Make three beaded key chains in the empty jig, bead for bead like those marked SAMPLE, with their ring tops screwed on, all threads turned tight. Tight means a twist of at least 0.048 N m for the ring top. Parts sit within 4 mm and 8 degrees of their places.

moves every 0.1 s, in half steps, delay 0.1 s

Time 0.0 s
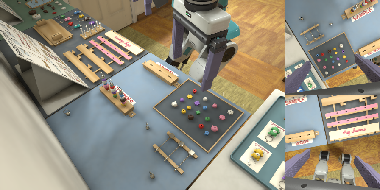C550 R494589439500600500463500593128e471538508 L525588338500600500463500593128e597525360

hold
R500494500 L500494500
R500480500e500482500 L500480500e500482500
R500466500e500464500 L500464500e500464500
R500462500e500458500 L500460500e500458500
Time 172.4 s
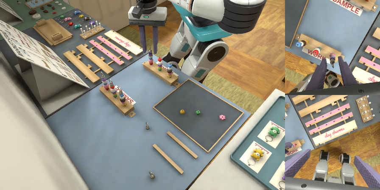C550 R479580458500600500484500599128e472529531 L500620405500600500401500516034e553556352

hold
hold
hold
hold
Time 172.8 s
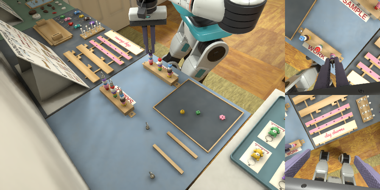C550 R479580458500600500484500599128e472529531 L500620405500600500400500506012e553556352

hold
L500500500500546500495
L500500500500594500500
L500500500500610500500
L500500500500612500504
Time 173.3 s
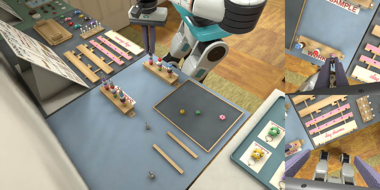C550 R479580458500600500484500599128e472529531 L500620405500600500409500540012e553556352

L500500500500612500500
L500500500500612498500
L500500500500612498500
L500500500500612500500e500494500
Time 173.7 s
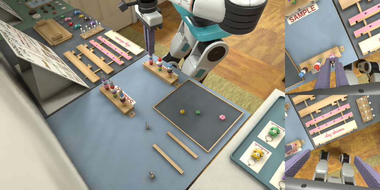C550 R479580458500600500484500599128e472529531 L500620405500600500481500598012e553557352

L500500500500612500500
L500500500500612500500
L500500500500612500500
L500500500500612500500
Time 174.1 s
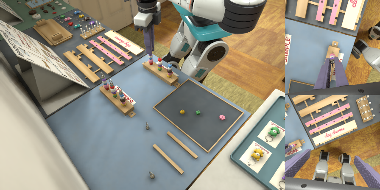C550 R479580458500600500484500599128e472529531 L500620405500600500562500579012e553556352

L500500500500612500500
L500500500500612500500
L500500500500612500500
L500500500500612500500e502492498
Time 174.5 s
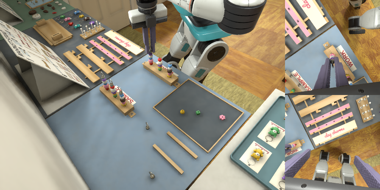C550 R479580458500600500484500599128e472529531 L500620405500600500599500516012e553556352

L500500500500612502500
L500500498502612502500
L500500498500612500500
L498500500500612500500
